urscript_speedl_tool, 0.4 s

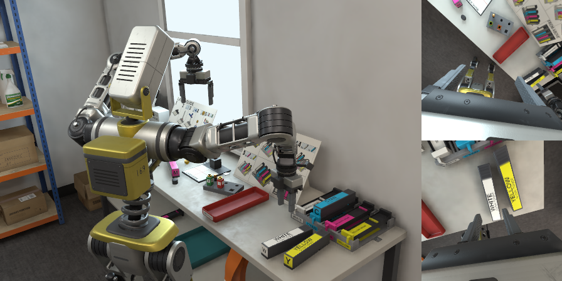R 216 725 1229, 0 100 0, 50 0 -87, 46. L -81 430 1560, 0 100 0, 91 0 -42, 110. Base. Camera 901, -2 36 93, 100 6 0

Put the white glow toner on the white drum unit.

speedl(in_tool([-0.005, 0.002, 0.162, 0.00, 0.00, -0.02]), a=5) # right
rq_move(149) # right
speedl(in_tool([0.000, 0.000, 0.000, 0.00, 0.00, 0.00]), a=5) # left
rq_move(0) # left
set_base([0.000, 0.000, 0.000])
